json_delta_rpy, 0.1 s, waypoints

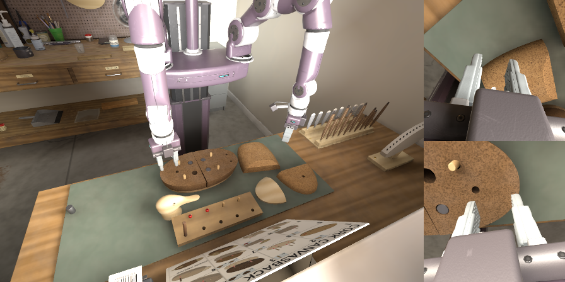R 371 -236 105, 0 1 -100, 7 -100 -1, 44. L 398 275 121, 0 0 -100, 70 -71 0, 33. Base. Camera 875 -285 644, -69 30 -65, 37 93 4

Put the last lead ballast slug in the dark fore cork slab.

{"right": {"position": {"x": 3.5, "y": -82.5, "z": -3.5}, "rotation": {"roll": -0.7, "pitch": 0.1, "yaw": -11.9}}, "left": {"position": {"x": -0.1, "y": 0.7, "z": -0.2}, "rotation": {"roll": 0.4, "pitch": -0.1, "yaw": 0.0}}, "base": {"forward": 0.0, "left": 0.9, "turn_left": 0.0}}
